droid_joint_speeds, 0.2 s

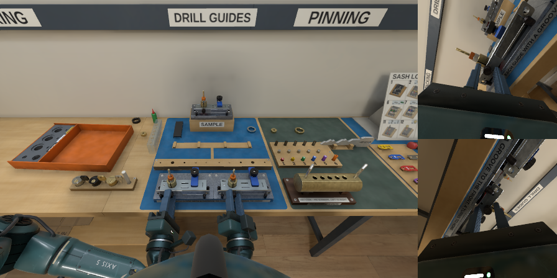R joints 11 29 -75 107 -74 -74 140, 405 -78 49, 100 1 0, 0 74 67, 29. L joints 43 34 -114 110 -56 -98 -142, 402 123 50, 100 0 0, 0 -24 -97, 29. Torso joints 462. Base. Head 0 41. Camera 113 0 547, 75 0 -66, 0 -100 0

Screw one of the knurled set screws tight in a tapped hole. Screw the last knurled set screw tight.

[-0.01, 0.00, 0.00, 0.01, -0.01, -0.01, -0.01, 0.74, 0.00, 0.00, 0.00, 0.02, -0.01, -0.01, -0.01, 0.73, 0.000, 0.000, 0.000, 0.00, 0.00, 0.00]
